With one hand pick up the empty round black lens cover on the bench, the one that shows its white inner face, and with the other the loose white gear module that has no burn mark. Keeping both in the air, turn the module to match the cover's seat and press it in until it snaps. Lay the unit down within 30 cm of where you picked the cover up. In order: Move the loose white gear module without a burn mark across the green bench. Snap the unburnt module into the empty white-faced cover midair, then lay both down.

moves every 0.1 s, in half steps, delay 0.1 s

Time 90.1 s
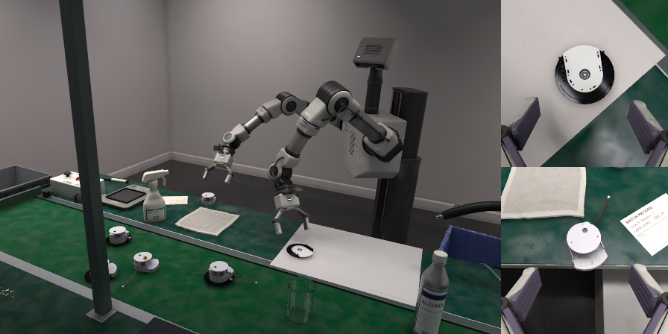C518 R466648641471568432408500539096e546569699 L543655541523581447408500461096e572543566

hold
hold
hold
hold
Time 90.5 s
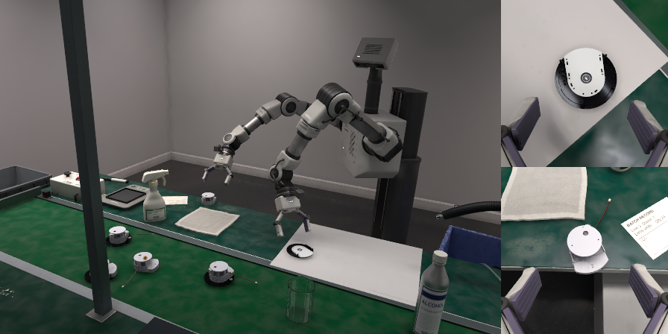C518 R466648641471567432408500539096e546569699 L543655541523581446408500460096e572543566

hold
R504496504
hold
hold
hold
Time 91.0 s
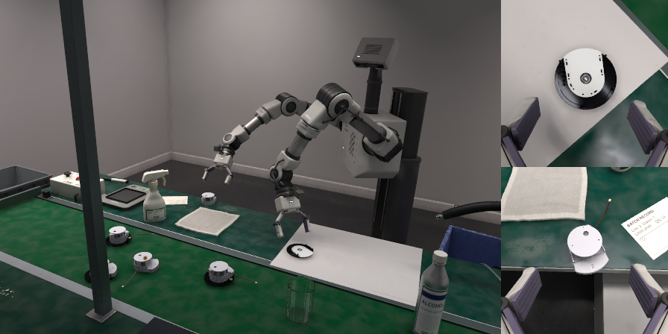C518 R466647641471567432408500540096e546568699 L543655541523581446408500460096e572543566

R497506490 L507512487498498500500
R492512477 L514528475
R489518469 L515534467500498500500
R489516469 L515528469
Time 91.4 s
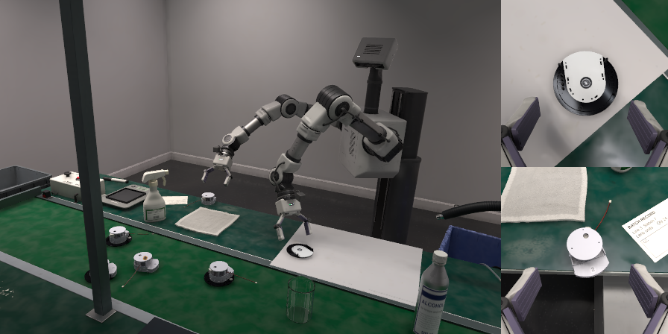C518 R465649637471567432408500539096e545574697 L545659537524581446409500459096e572547561

R490514473 L514518473
R490512475 L514510477
R492512479 L512504481
R492512481 L509502485
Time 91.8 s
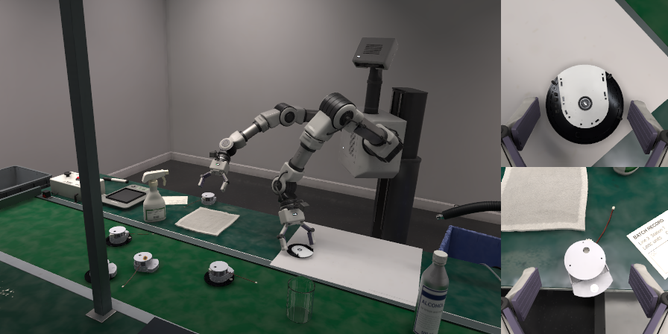C518 R462653631471567432408500539096e544584696 L547663531524581446409500459096e575551556

R494510482 L505500492
R497510486
R499504494
hold
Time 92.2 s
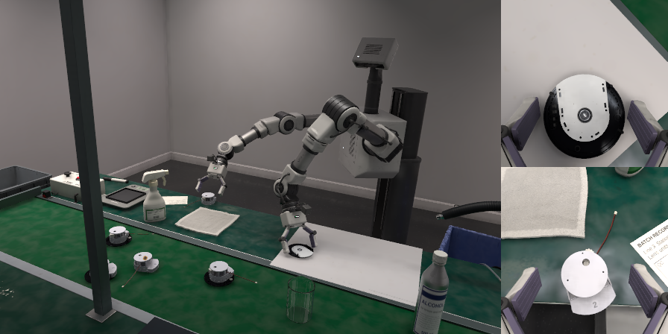C518 R460656627471567432408500539096e544592696 L548663530524581446409500459096e575551554

hold
R506498503500500502460 L502498502498500500460
R506498503500500502460 L502498502498500500460
R506498501500500500460 L502498502500500500460
